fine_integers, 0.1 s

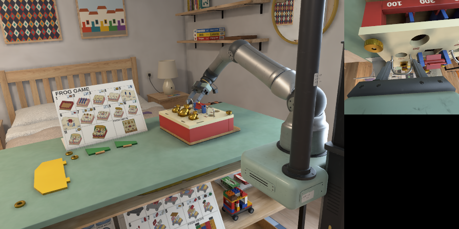R 699 51 133, -9 74 -67, -100 -9 3, 58. Base. Camera -525 755 502, 86 -41 -29, -45 -89 -7
69917,5111,13287,-18162,16764,8330,5842,0,0,0

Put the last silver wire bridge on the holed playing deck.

69944,5320,13086,-17819,16968,8104,4623,1,21,0
